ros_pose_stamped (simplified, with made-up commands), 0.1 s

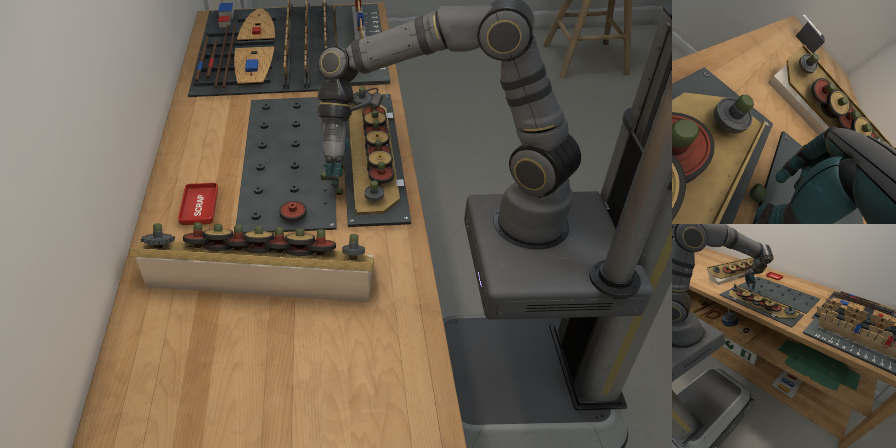R 450 -29 857, 0 0 -100, 20 98 0, 15, tips 13 20 104, 13 59 105, 5 36 62. Base. Camera 427 983 1673, 2 -73 -68, -100 0 -4
pose: {position: {x: 0.4498, y: -0.0289, z: 0.8571}, orientation: {x: 0.098, y: 0.995, z: -0.001, w: 0.001}}
gripper: {position: 0.0148}
thumb: {thumb_x: 0.0127, thumb_y: 0.0202, thumb_z: 0.1045}
index: {index_x: 0.0126, index_y: 0.0587, index_z: 0.1053}
middle: {middle_x: 0.0051, middle_y: 0.0365, middle_z: 0.0623}
base: {forward: 0.0000, left: 0.0000, turn_left: 0.000}

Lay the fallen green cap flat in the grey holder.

pose: {position: {x: 0.4470, y: -0.0251, z: 0.8553}, orientation: {x: 0.031, y: 1.000, z: -0.001, w: 0.002}}
thumb: {thumb_x: 0.0126, thumb_y: 0.0198, thumb_z: 0.1045}
index: {index_x: 0.0122, index_y: 0.0580, index_z: 0.1053}
middle: {middle_x: 0.0050, middle_y: 0.0369, middle_z: 0.0627}
base: {forward: 0.0001, left: 0.0001, turn_left: 0.000}
